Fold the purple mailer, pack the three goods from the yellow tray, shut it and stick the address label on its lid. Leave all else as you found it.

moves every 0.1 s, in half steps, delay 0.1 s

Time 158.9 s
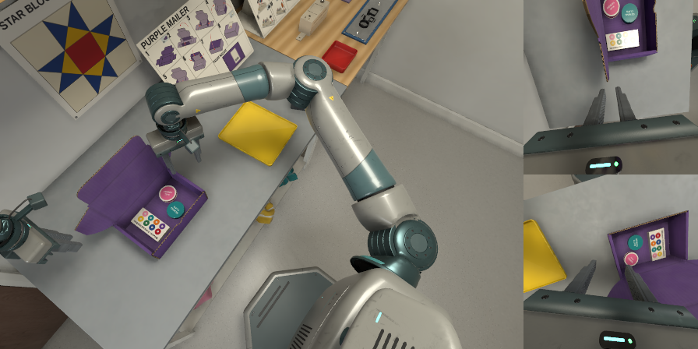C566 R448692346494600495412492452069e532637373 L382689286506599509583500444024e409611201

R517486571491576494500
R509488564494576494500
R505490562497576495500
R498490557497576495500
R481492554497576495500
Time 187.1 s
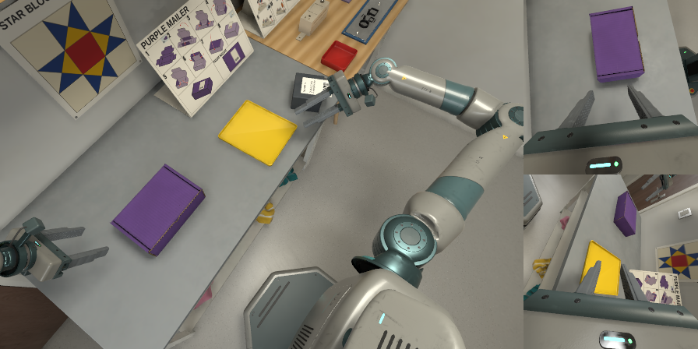C566 R537692387418553478443425534046e659652350 L392693289523591534582500443080e399635184

R627512595532492512500
R623514593531492510500
R612512584528494510500
R593510570523494509500
R562506545
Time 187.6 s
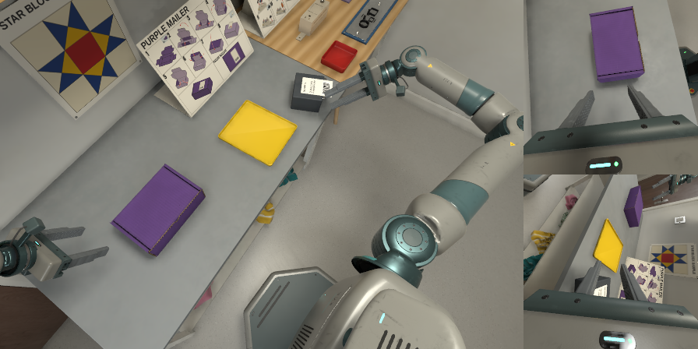C566 R562695407414549484449415514046e663653345 L392693289523591534582500443080e399635184

R533502524509498503500
hold
hold
hold
hold
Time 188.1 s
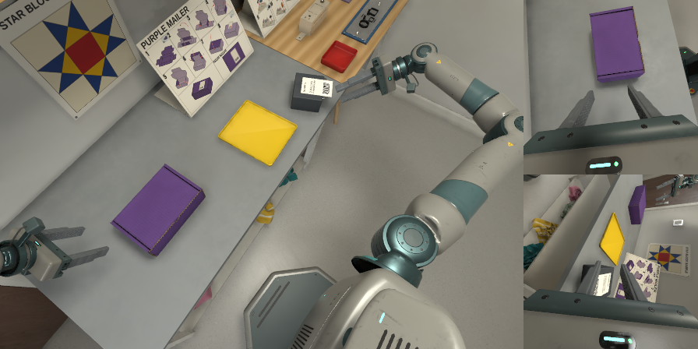C566 R569696413413548486451413508046e663654345 L392693289524591534582500443080e399635184

hold
hold
R498498497 L499498496
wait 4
B500496500
B500483500
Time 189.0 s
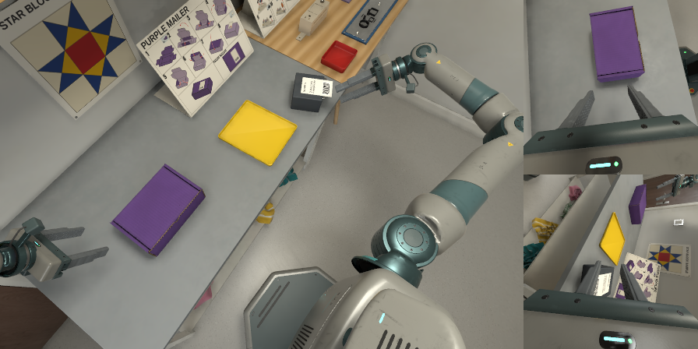C566 R569696413413548486451413508046e663654345 L392693288524591534582500443080e399635183

R502498499 B500467500
B500456500
L510496508 B500454500
B500461499
B500476500
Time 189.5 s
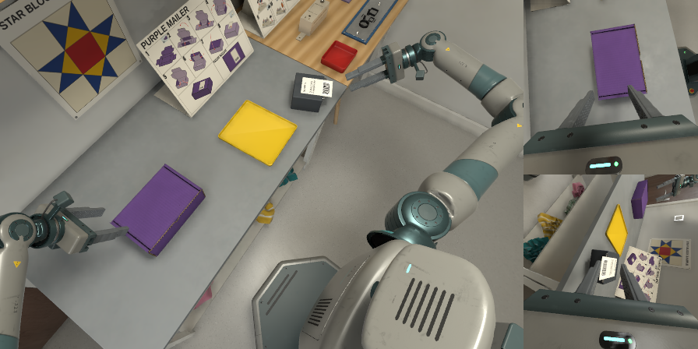C566 R581697428413548486451413508046e673654358 L404693304523591533582500443080e410635196

hold
hold
hold
hold
hold
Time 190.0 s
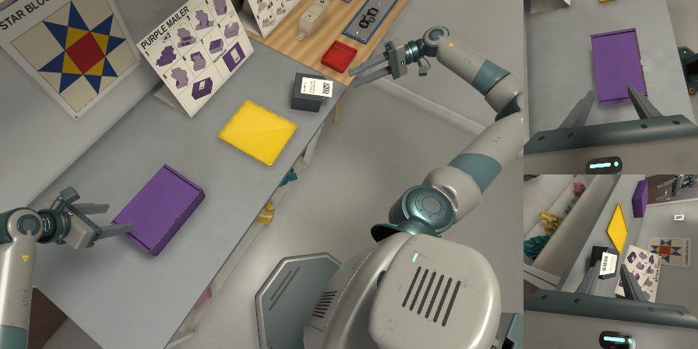C566 R582695429413548486451413507046e677654362 L405693305524591534582500443080e413635200

hold
hold
hold
L498498494500500500500
L501498497
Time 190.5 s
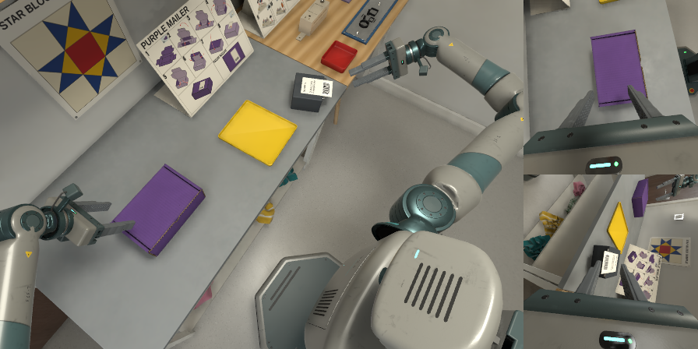C566 R583696430413548486451413508046e677654362 L406693306524591534582500443080e413635201

hold
hold
hold
R482516498500500500482 L501498497500500500460
R464536500 L501498497500500500460
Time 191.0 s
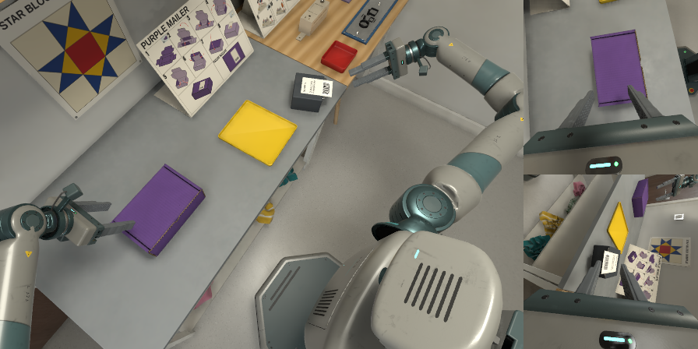C566 R583696430413548486451413508046e677654362 L406693306523591533582500443080e413635201

R448554501 L501498497500500500460
R443558505 L501500497500500500460
R443548505 L501498497500500500464
R447536504
R452522504
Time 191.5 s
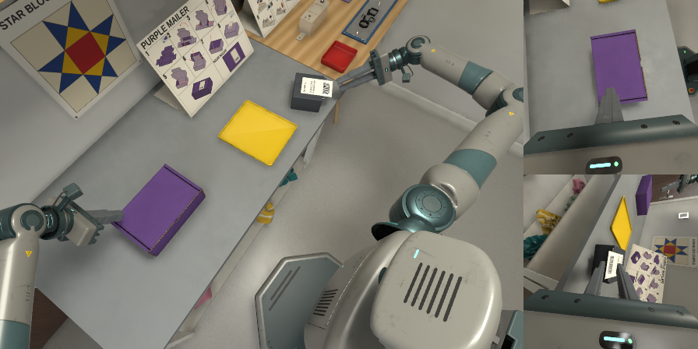C566 R573706431413548486451413508028e673655367 L406693306523591533582500443000e413635201

R459512504 L501498497
R471506503
hold
hold
R499496498500500500500
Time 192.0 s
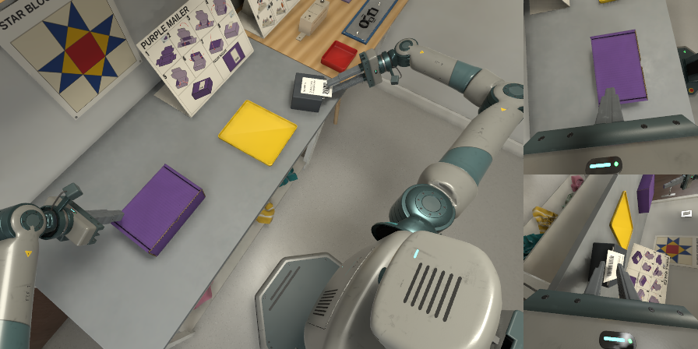C566 R566709432413548486451413508028e669656371 L406693306523591533582500443000e413635201

R501496497
hold
R501498497500500500472
hold
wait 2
R503502498
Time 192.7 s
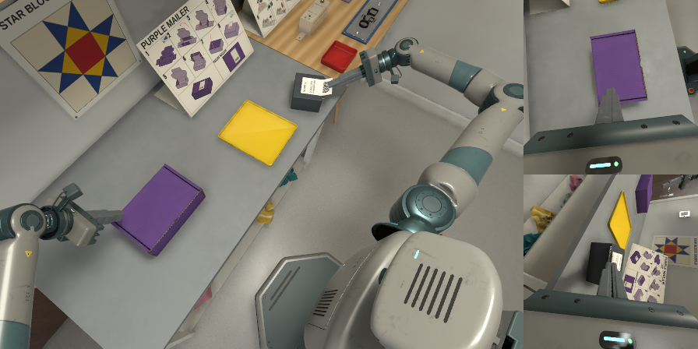C566 R566707432413547486452413508000e669656372 L406693306523591533582500443000e413635201

R501488497
R499474498
R496458498
R496444498
R499436498
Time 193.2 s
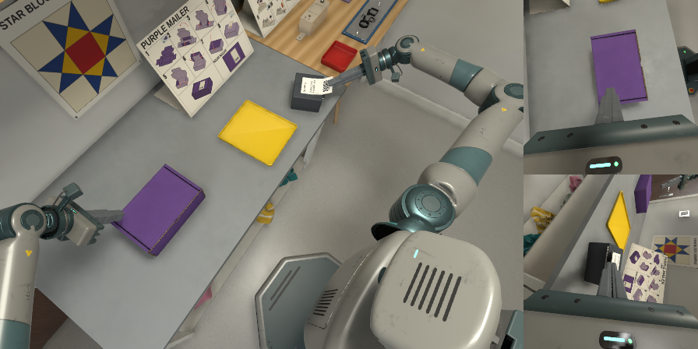C566 R565705433413547486451413508000e669656371 L406693306523591533582500443000e413635201

R496426491500500493500
R490416482497500485500
R476412465495504472500
R456414450494506463500
R429428437493512461500
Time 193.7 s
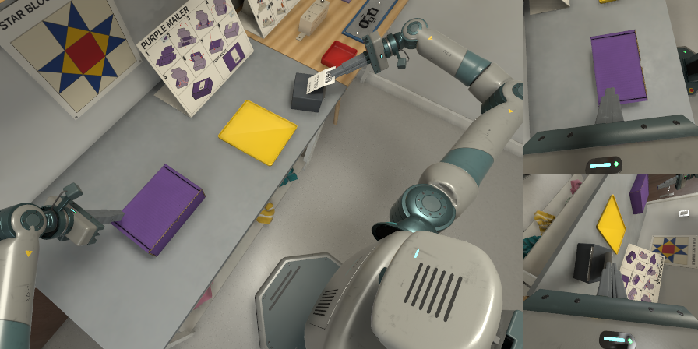C566 R564691431417553486445417509000e670654371 L406693306523591533582500443000e413635201

R400446427494516470500
R377466421496522483500
R362480417498524494500
R354486413499524498500
R350490411498524501500
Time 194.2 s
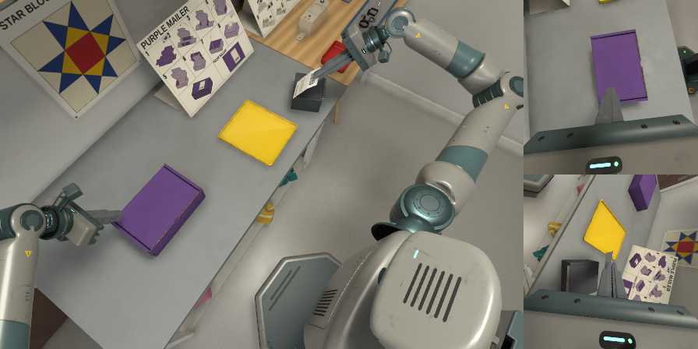C566 R545681417428569492431430519000e664652377 L406693306523591533582500443000e413635201

R352492409499524503500
R354494408499522503500
R357492406499522503500e381512573 Le499504503
R357494403499520503500
R361496401499518503500
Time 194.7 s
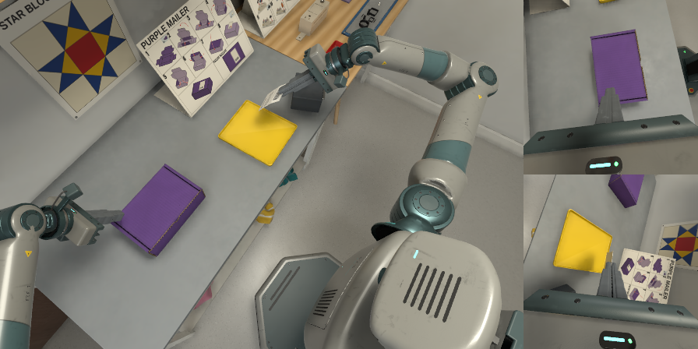C566 R516680400427569504435430530000e646655389 L406693306523591533582500443000e413635201

R362496400499516503500
R367498397499514503500
R369498395501512502500e308502545
R372500393501512502500e304496531
R376502391500510500500
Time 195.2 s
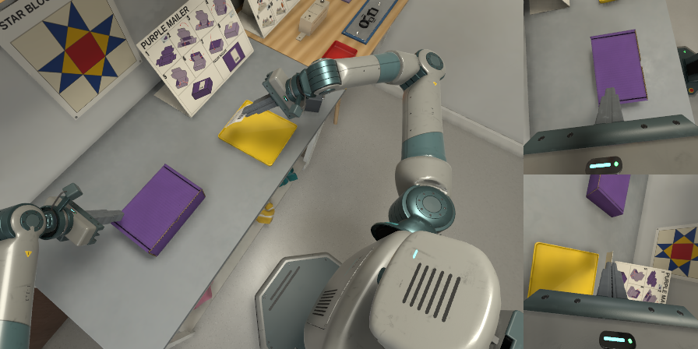C566 R488680381428568512439430537000e614656401 L406693306523591533582500443000e413635201

R379504389500508500500
R381504388500506500500
R384506385e309496475
R386506384e314498461
R389506382501502502500e325494452
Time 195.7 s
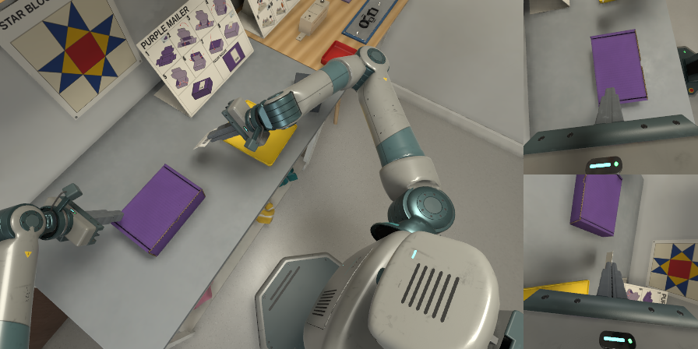C566 R464681359429569516441430540000e575655402 L406693306523591533582500443000e413635201

R391506381
R392508380
R391508381
R398508388
R411506401
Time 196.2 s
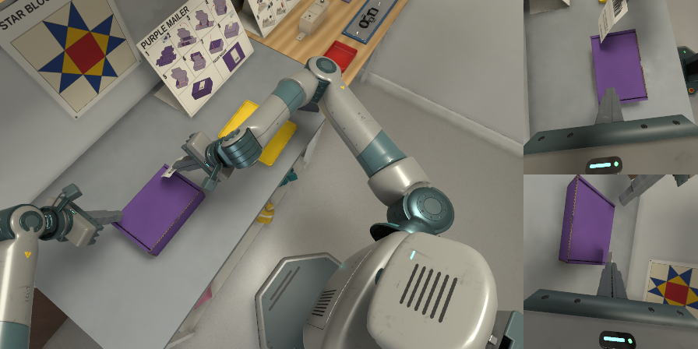C566 R441683336429568517442429540000e541654390 L406693306523591533582500443000e413635201

R434504424
R463500455
hold
hold
hold
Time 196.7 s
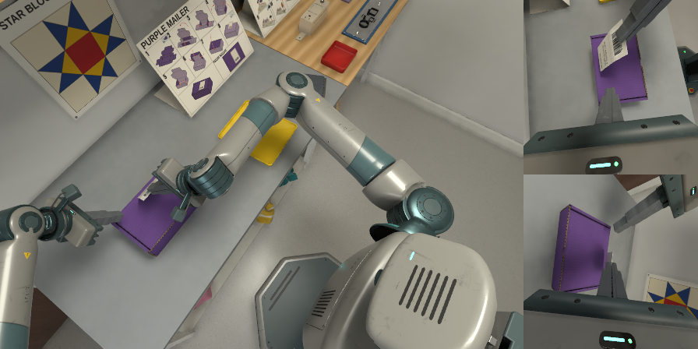C566 R428684322429568517442429540000e524654378 L406693305524591533582500443000e413635201

hold
hold
hold
hold
R506500501
hold
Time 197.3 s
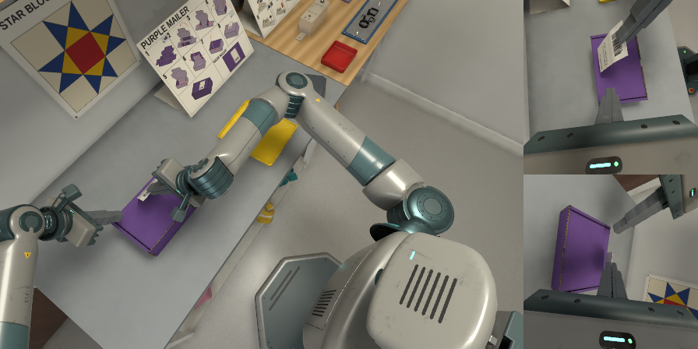C566 R428684322429568517442429540000e524654378 L406693306524591533582500443000e413635201

hold
hold
R503518505
R503536505
R510546500
R517542493
